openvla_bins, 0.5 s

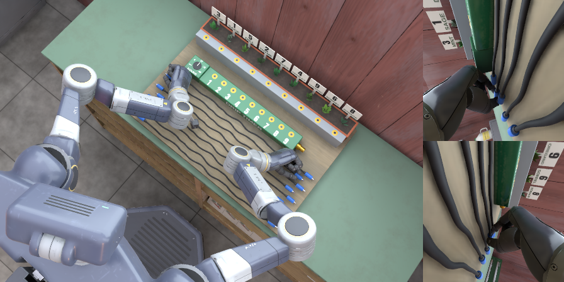R 269 106 1362, 63 65 42, 63 -75 21, 0, tips 14 36 125, 16 59 127, 6 44 69, -10 40 61, -21 39 55. L -146 -223 1454, -63 -33 70, -63 75 -21, 0, tips 14 -36 124, 16 -58 125, 6 -44 70, -10 -40 62, -21 -39 56. Base. Camera 1363, 1 -28 -96

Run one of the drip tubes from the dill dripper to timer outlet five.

126 124 123 128 128 128 0 128 128 128 128 128 128 128 128 125 128 128 126 127 128 127 127 125 125 128 128 128 0 128 128 128 128 128 128 128 128 125 128 127 125 128 128 126 128 128 128
